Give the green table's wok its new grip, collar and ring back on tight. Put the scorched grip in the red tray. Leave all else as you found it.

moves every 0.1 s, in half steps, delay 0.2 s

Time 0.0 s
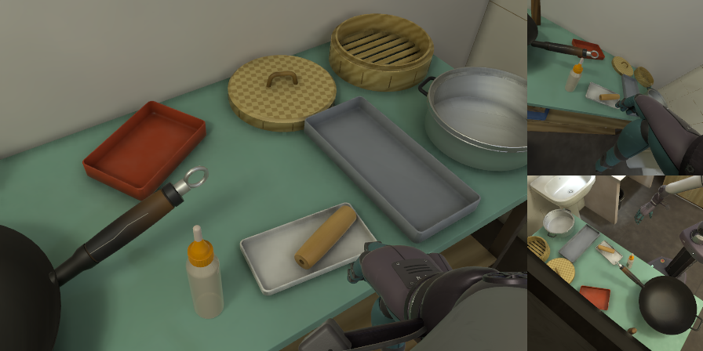C548 R529618306500600500487500599096t515488623i521606624m504606625r487607622l472604602e489509232

hold
B501498501
B502492504
R500500500 B505484508
B507475512
B510468515
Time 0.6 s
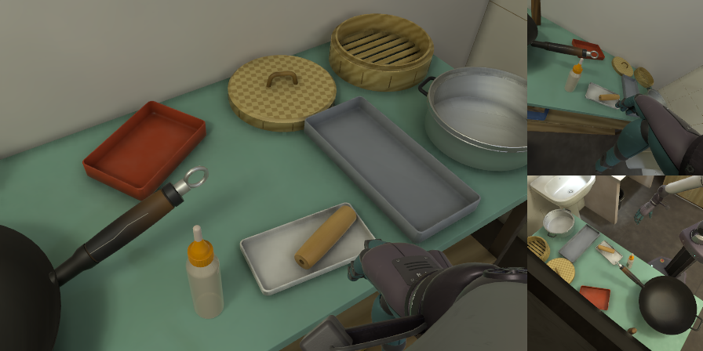C548 R530618308500600500486500599096t515488623i521606624m504606625r487607622l472604602e492509233

B512461519
B514455522
B516449525
B517444528
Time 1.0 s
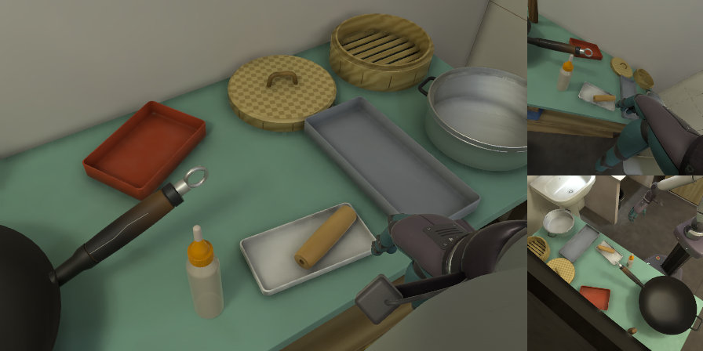C548 R541618318500600500481500598096t515488623i521606624m504606625r487607622l472604602e506509242

B519440530
B520436531
B521434532
B522432534
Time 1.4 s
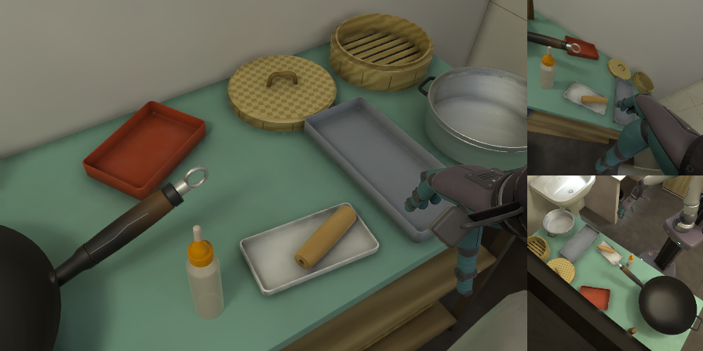C548 R553618334500600500474500596096t515488623i521606624m504606625r487607622l472604602e522509253

B522432534
B522432534
B521434533
B520436532
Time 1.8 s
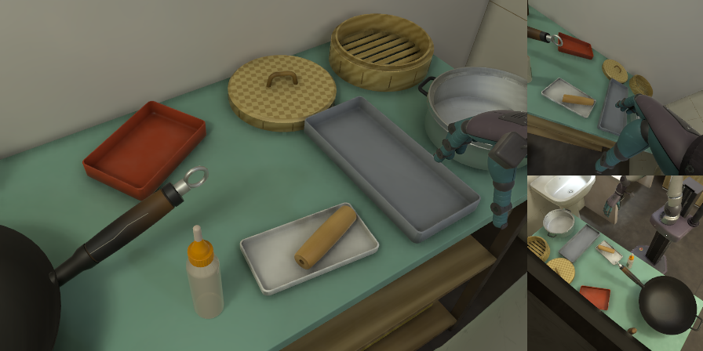C548 R569618356500600500464500593096t515488623i521606624m504606625r487607622l472604602e545509272

B519439530
B518443528
B516448525
B514454523
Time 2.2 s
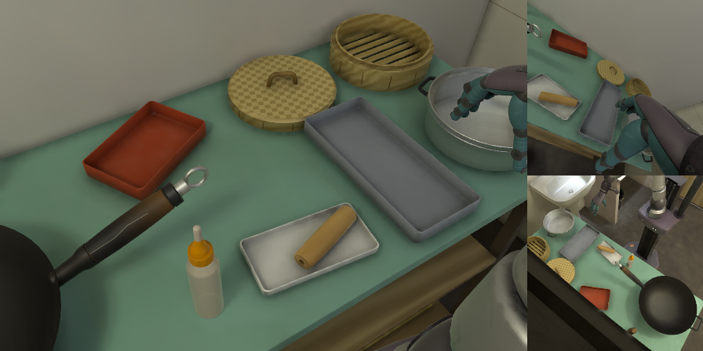C548 R582618380500600500454500589096t515488623i521606624m504606625r487607622l472604602e569509297

B512460520
B510467516
B508475512
B506483509
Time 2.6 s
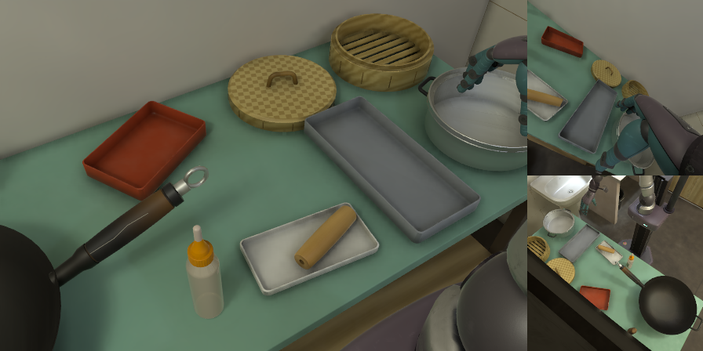C548 R588618394500600500450500586096t515488623i521606624m504606625r487607622l472604602e578509308

B503490505
hold
hold
hold
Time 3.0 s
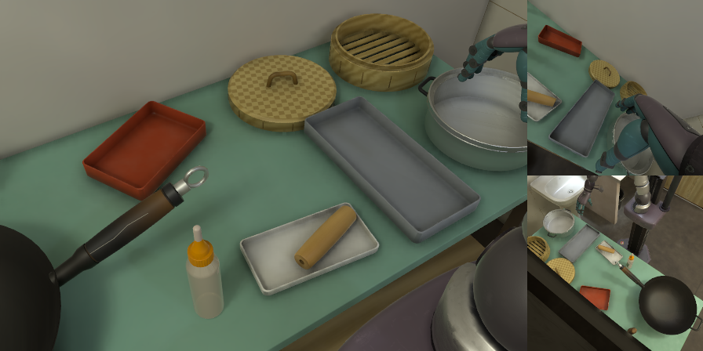C548 R589618400500600500448500585096t515488623i521606624m504606625r487607622l472604602e583509315

hold
hold
hold
Ri501500500r500494501l500499500
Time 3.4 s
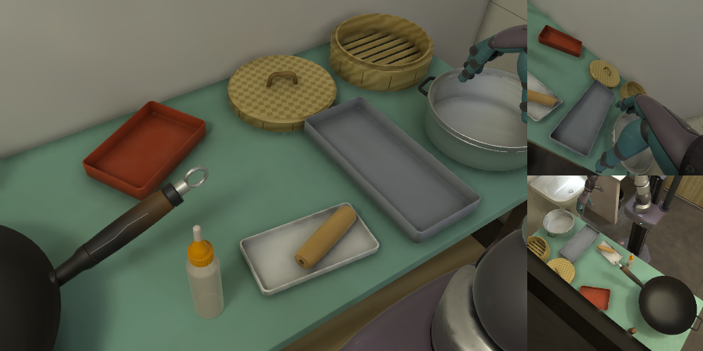C548 R589618399500600500448500585096t515488623i521606624m504606625r487607622l472604602e584509315

Ri502500500m501500500r500467498l502482507
Rm502500500r502439474l505451500
Rm502500500r502445453l507438474
Ri501500500r504470452l505457454
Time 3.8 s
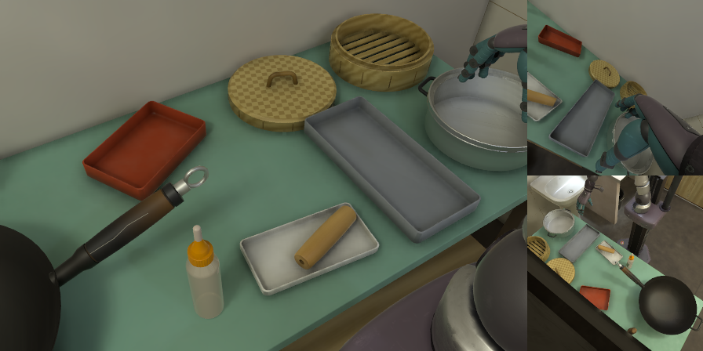C548 R590618399500600500448500585096t515488623i523605624m505606625r486569617l473582609e584509315

Rr502493474l503486462
Rr500499492l501500481
Rr500500495l501501493
R488500498499506504500t500510501i500486501m500489500r500501495
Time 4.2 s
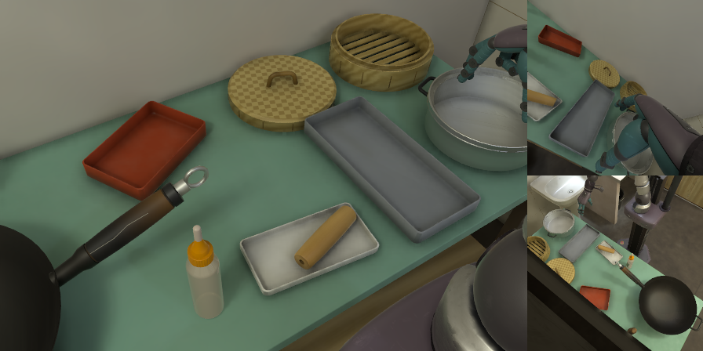C548 R590618399500600500448500585096t515488623i524605624m506606625r490539571l478539563e584509315

R465500497497520509500t500512501i500485501m500488500
R443502493495532515500t500514501i500487500m500488500
R427502492494542519500t500511500i500496500m500489500
R423502490494546519500t500506500i500496500m500495500
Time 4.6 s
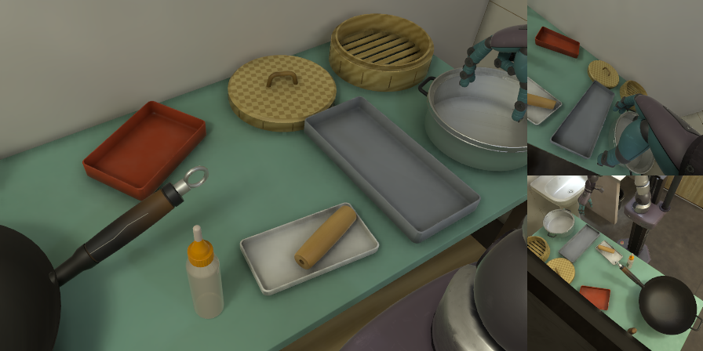C548 R585618399496600499454499589077t515500624i524590625m506595625r490540566l479539560e582509314

R421504490493546521500t500504500m500495500
R421504490493546521500t500508500i500496500m500497500r500500499l500500499
R420504492495546521500t500502500i500499500m500498500r499500500l500499500
R418504491495546521500
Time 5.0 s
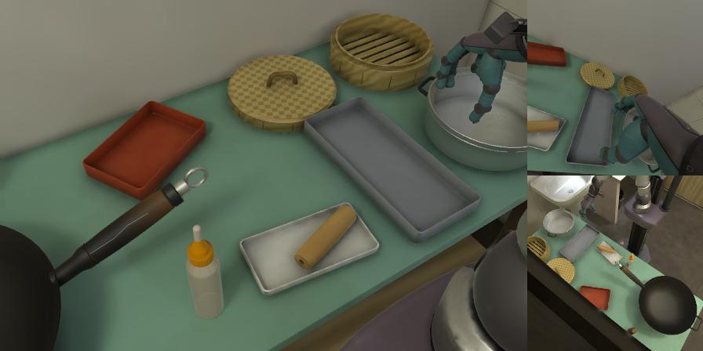C548 R573619398485599497478499597064t515508624i524586625m506587625r490540566l479539559e575507312

R419504489493546521500t500497500
R419506489492546523500
R418508487492546523500r501500500
R418512487492548523500
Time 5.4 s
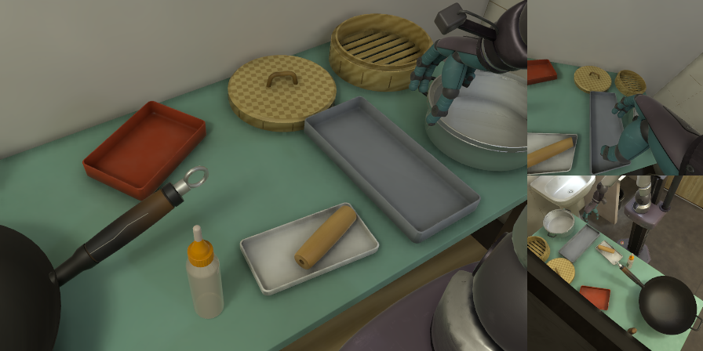C548 R559620397473596499503502600063t515508624i524586625m506586625r489540566l479539560e570506310

R416512486493546521500
R424514489494540519500
R442512491493530514500e474500508
R461508495492520510500e466500507
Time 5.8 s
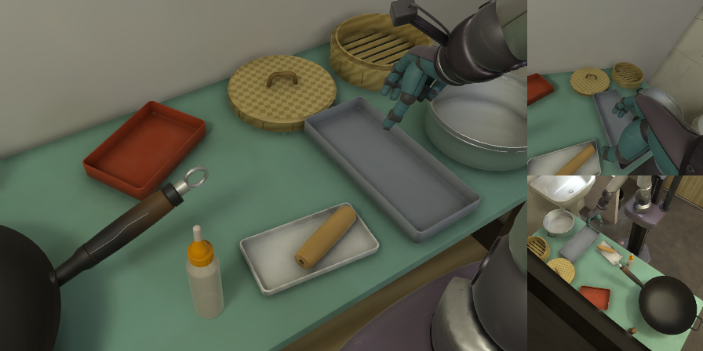C548 R548621395463593503524507597063t515507624i524586625m506586625r490540566l479539560e567505309

R474504495492512506500e459498503
R480502497492508504500e461498502
R480502497492508504500e470500502
R480502497492508506500
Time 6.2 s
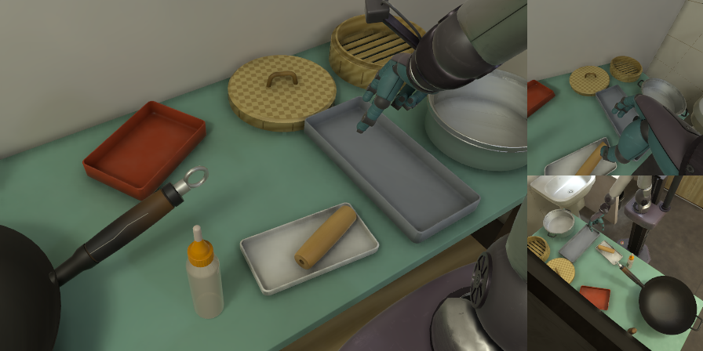C548 R540623394458591503535513593063t515507624i524586625m506586625r491540566l479538560e561505310

R480502497490508505500
R470506496481510506500
R457510496470514509500
R444516496461516510500
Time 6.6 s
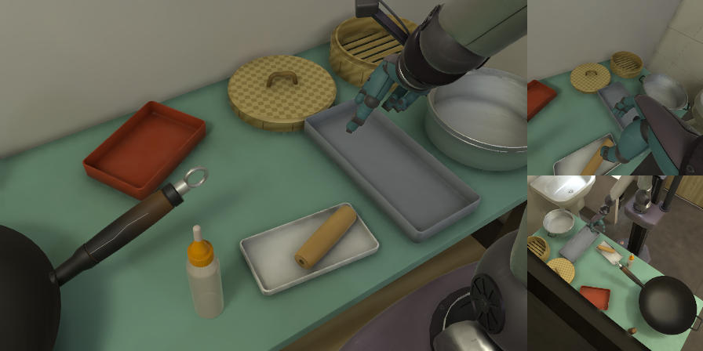C548 R537623394456590500538519590063t515507624i524586625m506586625r491540566l479538560e557505311

R439518494456518510500
R434520494454520512500
R433520492454520512500
R431522491453518513500e467520560
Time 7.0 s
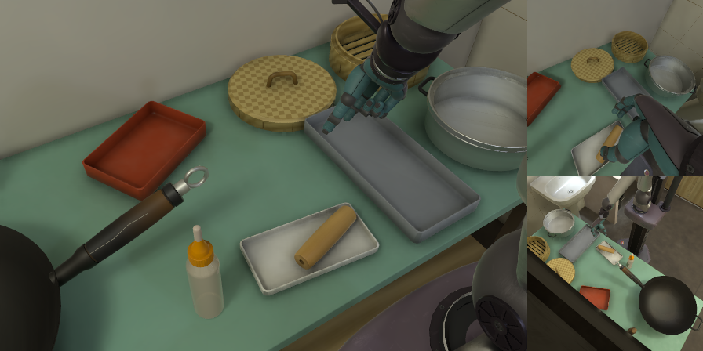C548 R527625392450585485544540580063t515507624i524586625m506586625r491540566l479538560e550507316

R431524491453518513500
R431526491453518513500
R429526491453518513500
R429526491455518514500
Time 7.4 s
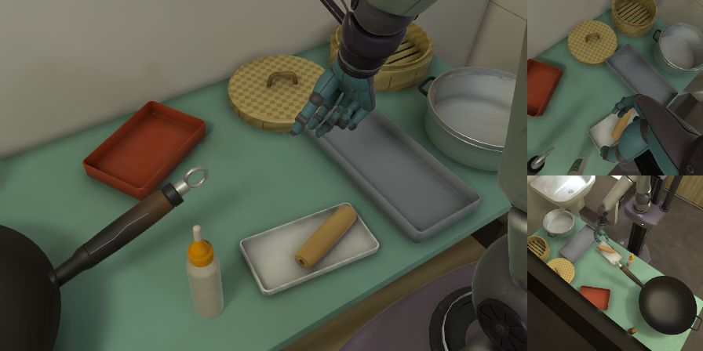C548 R516629391442576470548562562063t515507624i524586625m506586625r491540566l479538560e545510326

R430526489455518514500
R432526489455518514500
R430528489452518515500
R430528489452518515500
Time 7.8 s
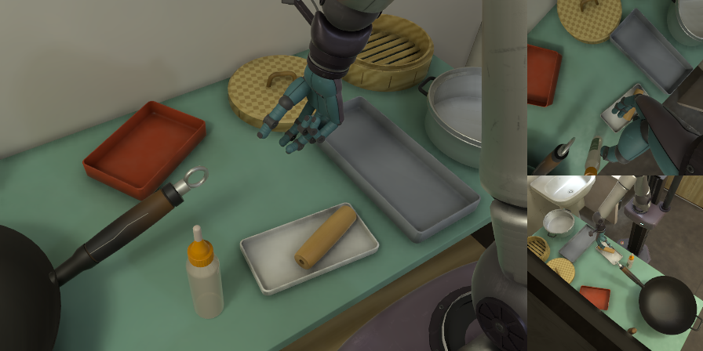C548 R505632389435564460549576543063t515507624i524586625m506586625r491540566l479538560e540514334

R430528489453518513500
R430528489453518513500
R432528487455518514500
R449520489464514511500
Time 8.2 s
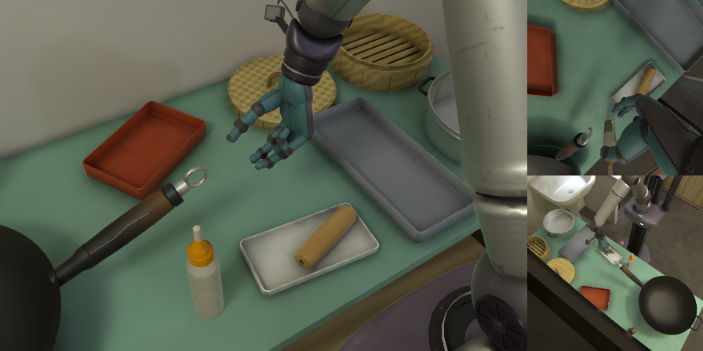C548 R492637387425546452545588514063t515507624i524586625m506586625r491540566l479538560e535523347

R471512492
R489504496
hold
hold
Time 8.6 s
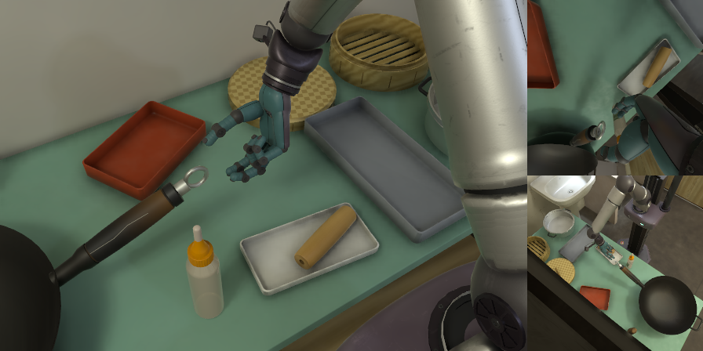C548 R486639386421535450541591498063t515507624i524586625m506586625r491540566l479538560e533528353

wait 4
R503498497
hold
hold
hold
R496502494491504495500
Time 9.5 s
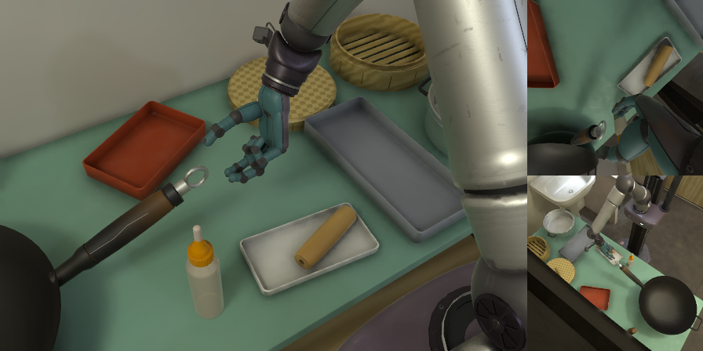C548 R485639386420534450541591497063t515507624i524586625m506586625r491540566l479538560e533529353

R489506490480510489500
R481512487472512482500
R477514486469514481500
R477514486467514480500
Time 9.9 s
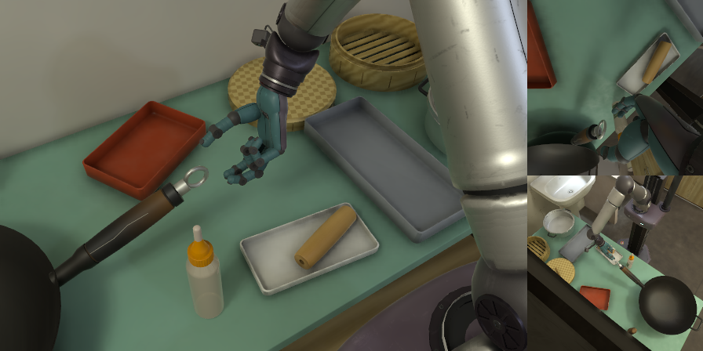C548 R484640385420534451545589489063t515507624i524586625m506586625r491540566l479538560e531530354

R477514486467514480500
R478512484467514480500
R480512485469512481500
R487508489477510486500
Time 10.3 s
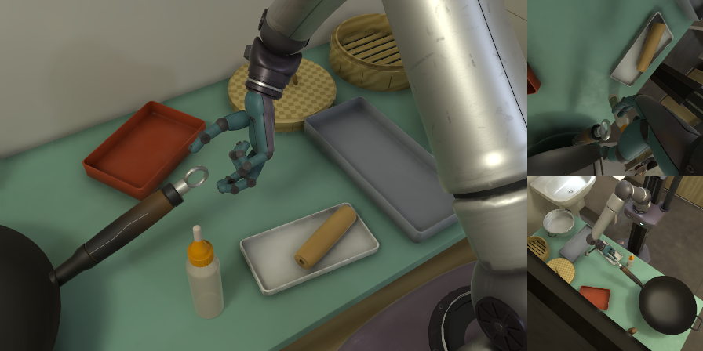C548 R480642383420534451553579470063t515507624i524586625m506586625r491540566l479538560e526535357

hold
hold
R501500498
hold
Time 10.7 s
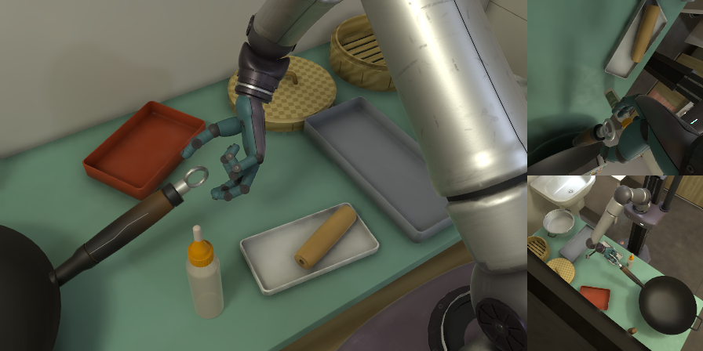C548 R478643381420534451556573460063t515507624i524586625m506586625r491540566l479538560e524539359

hold
hold
R503498499469514481500t500505500i500495500m500495500
R502498501437526461500
R502500501411538446500i500495500m500495500
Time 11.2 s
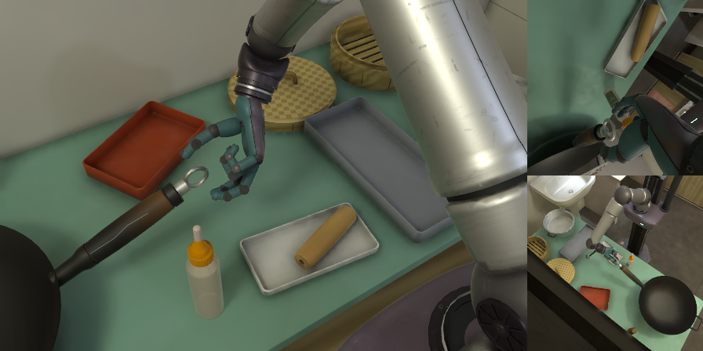C548 R478643381420534451557570457062t515508624i524585625m506585625r491540566l479538560e524539359

R502500501404540442500t500504500i500495500m500495500
R505498498414536447500t500504500i500495500m500495500e504590556
R505496498433526460500t500504500i500495500m500495500e519570549
R505496498456518474500t500504500i500495500m500495500
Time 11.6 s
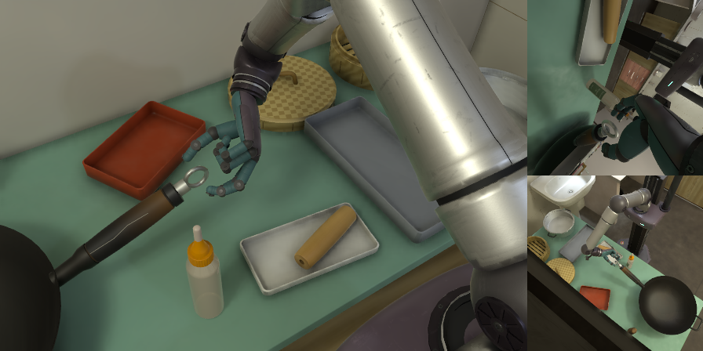C548 R478644382420534451559530425051t515513624i524579625m506579625r491540566l479538560e521550366

Rt500504500i500495500m500495500e525526526
Rt500504500i500495500m500495500
Rt500504500i500495500m500495500
R503500499498500499500t500504500i500495500m500495500
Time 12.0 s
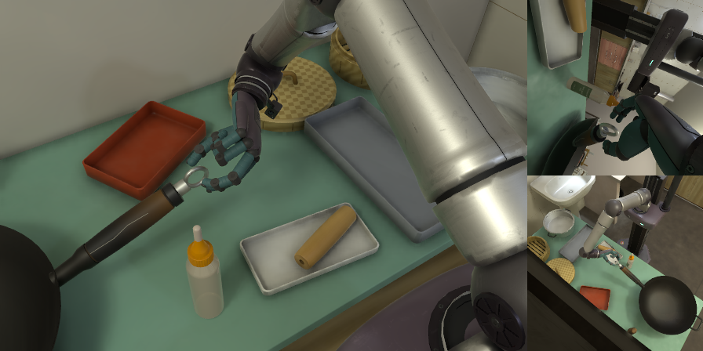C548 R478643382420534451553502415038t515519624i524572625m506572625r491540566l479538560e525559372

Rt500505500i500495500m500495500
Rt500505500i500495500m500495500
Rt500505500i500495500m500495500
Rt500505500i500495500m500495500
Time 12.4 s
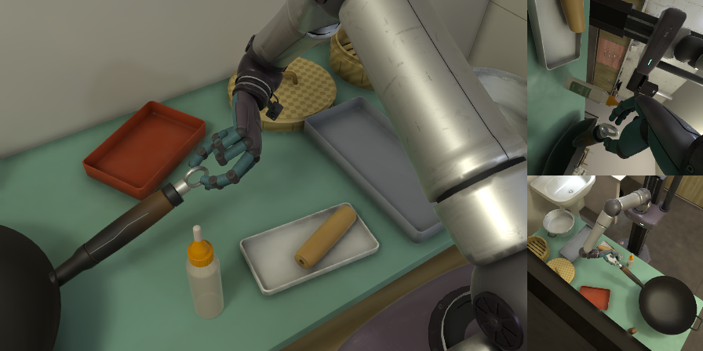C548 R478643382420534451553501415028t515523625i524566626m506567626r491540566l479538560e525559373

Rt500505500i500494500m500495500
Rt500505500i500494500m500495500
Rt500505500i500494500m500495500
Rt500505500i500494500m500494500
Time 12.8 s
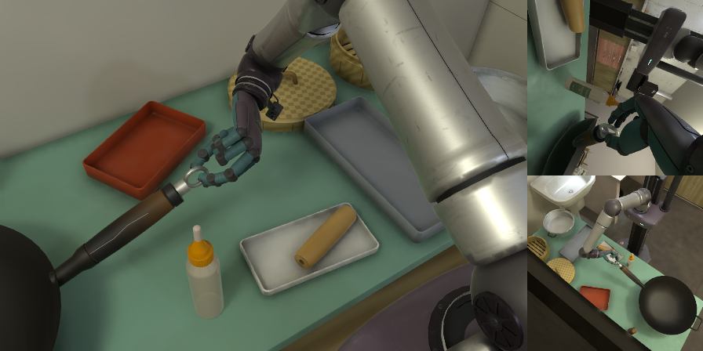C548 R478644382420534451553501415014t515530625i524559626m506560626r491540566l479538560e525559373

Rt499505500i500494500m500494500
Rt499505500m500494500
Rt500506500
R501498498t500502499i500497499m500499499
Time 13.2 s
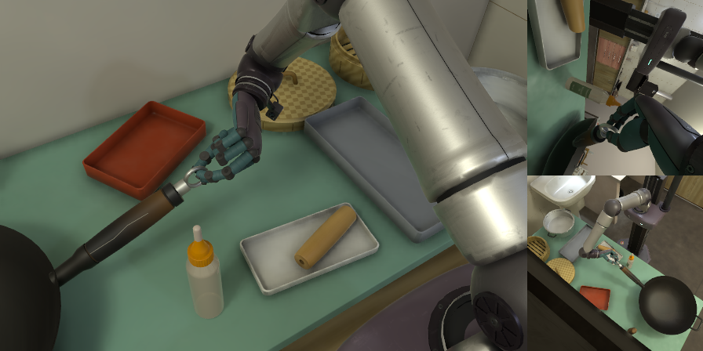C548 R478644382420534451553501415002t515536625i524552626m506553626r491540566l479538560e525559373

Rt501511496i498493497m500494496r500500499l500501499
Rt502521491i497488495m499489493r500500497l501500497
Rt503528487i496486493m499486492l501500497
Ri496487494m499487493r500500497l501500497
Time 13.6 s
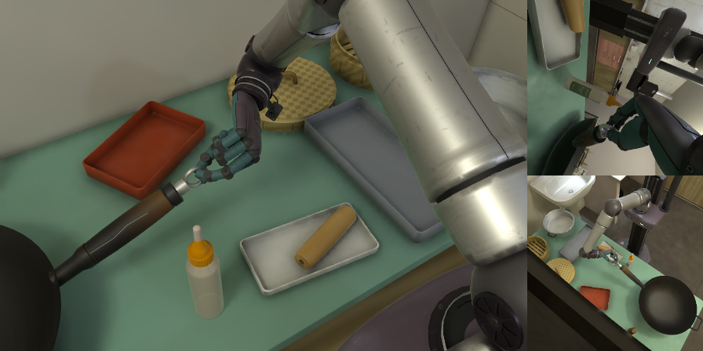C548 R478644381420534451553501415000t515538624i524550625m506552625r491540566l479539559e525559373

R504496499502500501500r500500497l501500497
R506496500512496508500e511488499
R506496500528490518500t502524489r499500497l500500498
R504496499554478533500
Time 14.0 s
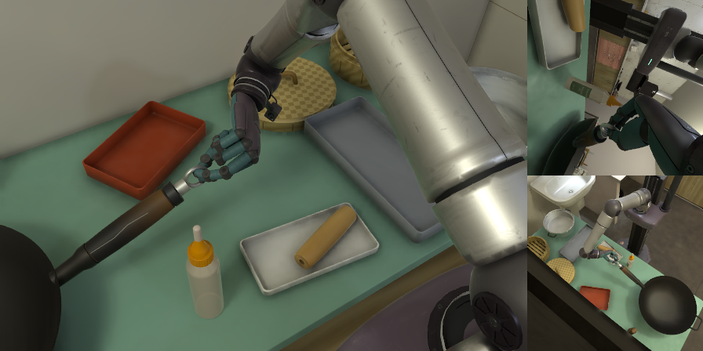C548 R478644381420534450554503416000t516540623i522550625m505551624r491540561l480539555e525559373

R504498501579468548500i498486494m500489494r500500497l500501498
R504498501596460558500
R504498501605456564500
R506496502609454565500t500525489i494490496r499501499l500501499
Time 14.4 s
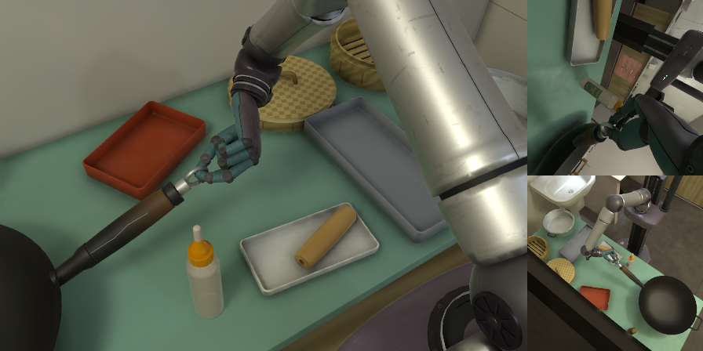C548 R478644381420534451559535427000t516539623i526549625m505550624r490540559l479540553e527552370

R506496502610452567500
R504494501611452566500
R504496501609454565500i494486494r500501499l500501499
R504496501606456562500
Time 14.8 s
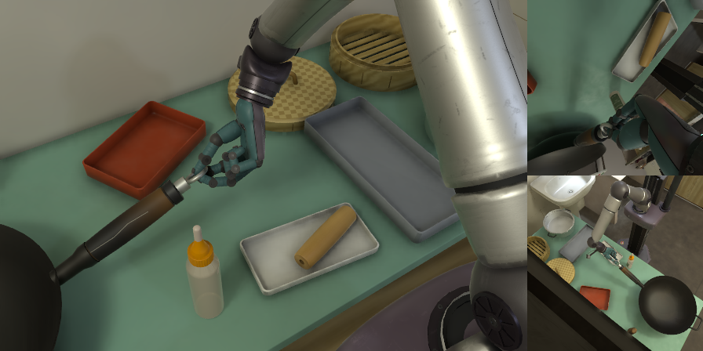C548 R477644382419533451545588485000t516540623i525550626m504550624r490540557l479541552e534533359

R506496502600458560500e622482514
R506496502595462556500t501523489i496486493r500502499
R506496502589464554500
R506498500584466550500
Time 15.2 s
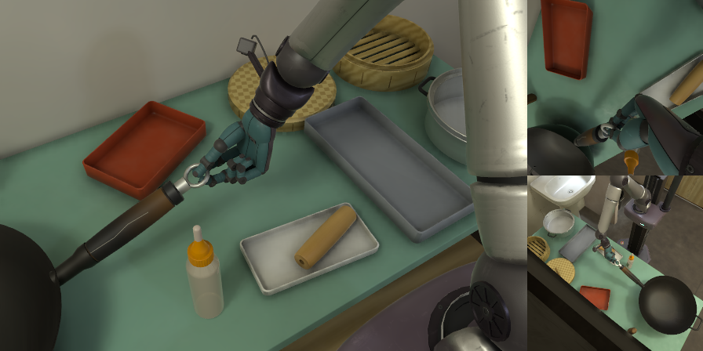C548 R477644382420533450511590542000t514541623i521550625m504550624r490542556l478542551e550529359

R506496500579468546500t506523490
R506494502575470545500
R502488505573472546500
R501486509577470552500
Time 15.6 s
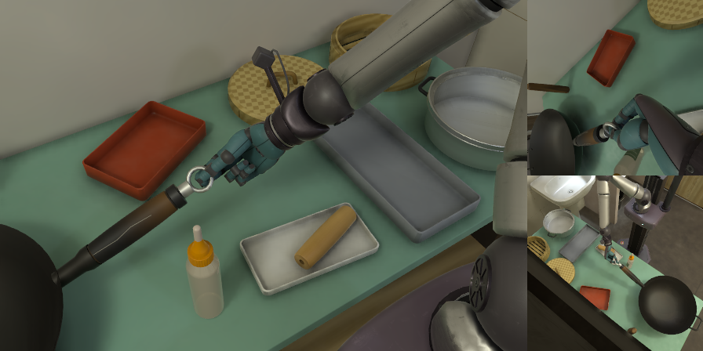C548 R478645381421535449479563575000t513542623i517550625m504548624r490543556l478542551e585548371

R501488511582468556500t505523489
R501490511589466560500
R502492507596462565500
R503494503593464562500
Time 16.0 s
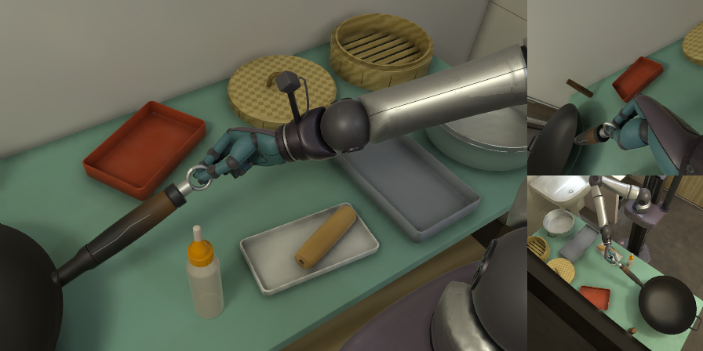C548 R477644382421535449452518586000t513542623i517551625m504548624r490543556l478542551e611587370

R504496499578470550500
R504498499553480535500
R503498499529488521500
R503498499
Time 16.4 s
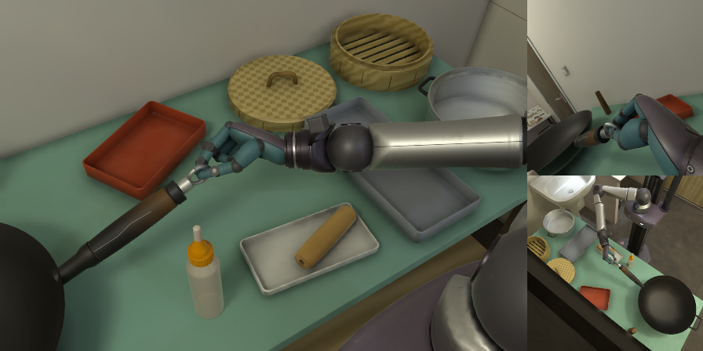C548 R477643382420535451441471575000t513542623i517551625m504548624r490543556l478542551e616609365

hold
Rt504520491i503486494m501492495
Rt505522490i502485494m501491495
hold
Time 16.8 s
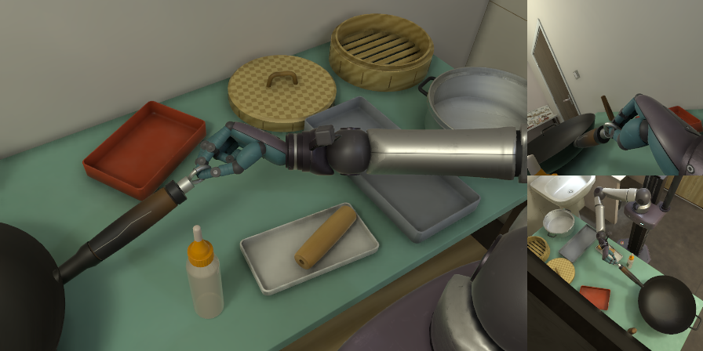C548 R477644382420534451440461570000t513542623i517551625m505548624r490543556l478542551e616615363

Rt503521490i495489495m499491495
Rt505521492i496495498m501495497
Rt506524490i496495498
Rt506522491
